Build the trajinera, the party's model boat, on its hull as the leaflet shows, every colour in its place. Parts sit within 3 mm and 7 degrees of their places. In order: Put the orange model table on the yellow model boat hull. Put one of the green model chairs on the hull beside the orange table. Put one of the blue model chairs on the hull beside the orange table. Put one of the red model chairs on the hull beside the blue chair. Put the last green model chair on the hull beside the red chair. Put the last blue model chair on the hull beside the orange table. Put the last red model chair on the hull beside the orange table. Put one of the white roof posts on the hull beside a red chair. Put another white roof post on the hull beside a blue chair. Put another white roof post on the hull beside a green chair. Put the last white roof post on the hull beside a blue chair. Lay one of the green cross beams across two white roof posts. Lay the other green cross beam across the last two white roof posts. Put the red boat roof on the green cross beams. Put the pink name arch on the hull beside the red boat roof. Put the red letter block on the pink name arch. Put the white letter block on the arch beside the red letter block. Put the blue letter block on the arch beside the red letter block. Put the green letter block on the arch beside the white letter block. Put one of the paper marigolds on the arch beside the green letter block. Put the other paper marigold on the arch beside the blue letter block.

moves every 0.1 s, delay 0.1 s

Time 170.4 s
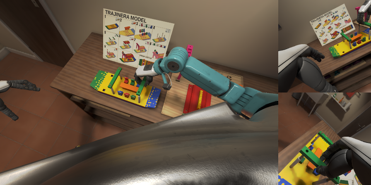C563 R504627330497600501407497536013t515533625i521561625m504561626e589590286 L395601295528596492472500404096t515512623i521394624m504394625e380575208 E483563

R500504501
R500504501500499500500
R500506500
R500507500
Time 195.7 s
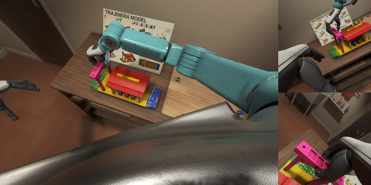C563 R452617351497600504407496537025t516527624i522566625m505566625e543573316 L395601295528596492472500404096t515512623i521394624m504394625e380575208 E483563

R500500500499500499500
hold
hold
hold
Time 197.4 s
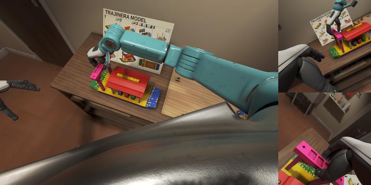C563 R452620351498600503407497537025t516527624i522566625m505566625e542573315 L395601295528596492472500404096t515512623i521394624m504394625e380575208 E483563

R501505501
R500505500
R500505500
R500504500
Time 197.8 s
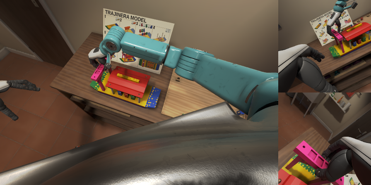C563 R452622351498600503407497537025t516527624i522566625m505566625e542574315 L395601295528596492472500404096t515512623i521394624m504394625e380575208 E483563

R500503500
hold
R501502500499500500500
hold
hold
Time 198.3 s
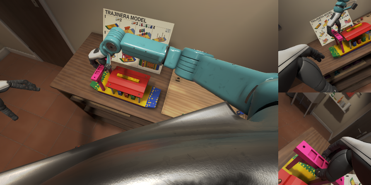C563 R452622351498600503407497537025t516527624i522566625m505566625e542574315 L395601295528596492472500404096t515512623i521394624m504394625e380575209 E483563

Rt501511497i499493498m500496498
Rt499500500i500499500m500499500
R500501500t500499500i500501500m500501500
Rt500499500i500502500m500502500
Rt500499500i500502500m500503500
Rt500498500i500503500m500503500
Rt500493500i500507500m500507500
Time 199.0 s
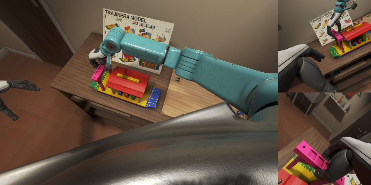C563 R452623351498600503407497537029t515524624i522568625m505568625e542574314 L395601295528596492472500404096t515512623i521394624m504394625e380575208 E483563

Rt500494500
Rt500496500
hold
hold
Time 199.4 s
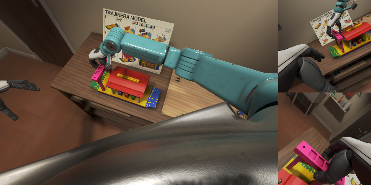C563 R452623351498600503407497537042t515518624i522575626m505575625e542574314 L395601295528596492472500404096t515512623i521394624m504394625e380575208 E483563

hold
hold
Rm499500500
R501492500
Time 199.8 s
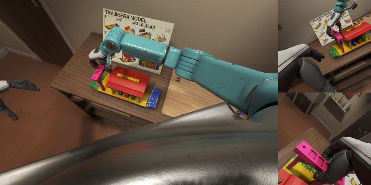C563 R452623351498600503407497537042t515518624i522575626m505575625e542574314 L395601295528596492472500404096t515512623i521394624m504394625e380575208 E483563

R501479500
R510471503500503500500
R526472507500507500500
R541483510500512500500
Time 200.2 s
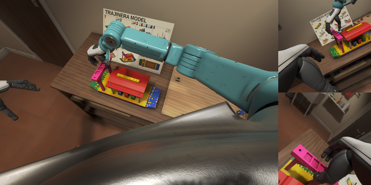C563 R453615352498600503408497538042t515518624i522575626m504575625e544572316 L395601295528596492472500404096t515512623i521394624m504394625e380575208 E483563

R551498512500515500500
R555509513499516500500e546506495
R556511514499516500500
R555511514500516500500
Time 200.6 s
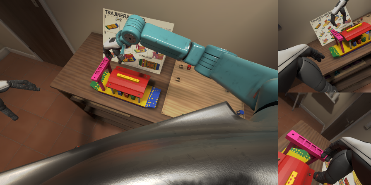C563 R473613356498600503417497556042t515518624i522575626m504575625e562574316 L395601295529596492472500404096t515512623i521394624m504394625e380575208 E483563

R555512513500516500500
R556512513499516500500
R556511514499516500500
R556511514500517499500
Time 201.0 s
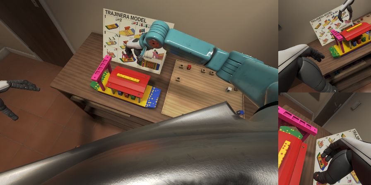C563 R497618362498600503432497574042t515518624i522575626m504575625e579576310 L395601295529596492472500404096t515512623i521394624m504394625e380575208 E483563

R556511514500517499500
R555511513500516500500
R555511514500516500500e530491486
R556512514500516500500
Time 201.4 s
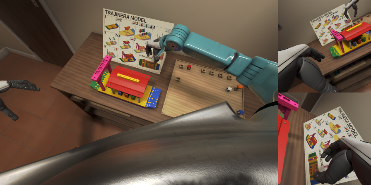C563 R520622367499600503452497588042t515518624i522575626m504575625e593574303 L395601295529596492472500404096t515512623i521394624m504394625e380575208 E483563

R556512514500516500500
R556511513500516500500
R555511513500517500500
R555511514500517500500
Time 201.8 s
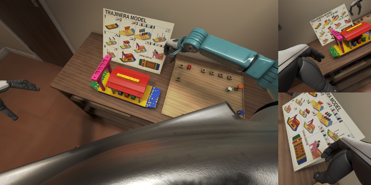C563 R544627373499600503474497596042t515518624i522575626m504575625e604570297 L395601295528596492472500404096t515512623i521394624m504394625e380575208 E483563

R556511514500516500500
R555514513500516500500
R552518512500515500500
R544526511500513500500
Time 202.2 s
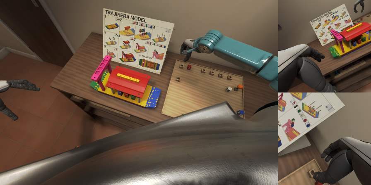C563 R567632378500600503497497600042t515518624i522575626m504575625e609568293 L395601295528596492472500404096t515512623i521394624m504394625e380575208 E483563

R534536508500510500500e492510501
R521541505500507499500
R510537503
R503526501
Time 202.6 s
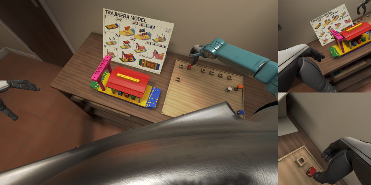C563 R582645381500600503513497599042t515518624i522575626m504575625e606572293 L395601295528596492472500404096t515512623i521394624m504394625e380575208 E483563

R501512500
hold
hold
hold
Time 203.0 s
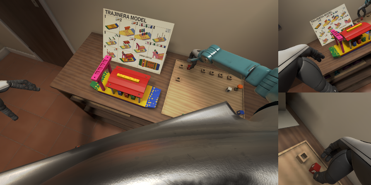C563 R583652382501600503513497599042t515518624i522575626m504575625e603575294 L395601295528596492472500404096t515512623i521394624m504394625e380575208 E483563

R499500500t500503500i499497500m500497500
R499502500t500502500i499498500m500499500
R499507500t500507499i500496499m500498499
R500512500t500503500i500498500m500497500
R500515500t500504500i500497500m500498500
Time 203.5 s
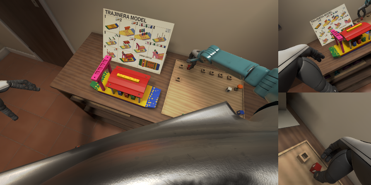C563 R583653382500600503513497599038t515521624i521572625m504574625e602576294 L395601295528596492472500404096t515512623i521394624m504394625e380575208 E483563

R500514500t500500501i500499500
R500508499t500502500i500498500
Rt500499500i500501500m500499500
R499500500i500501500
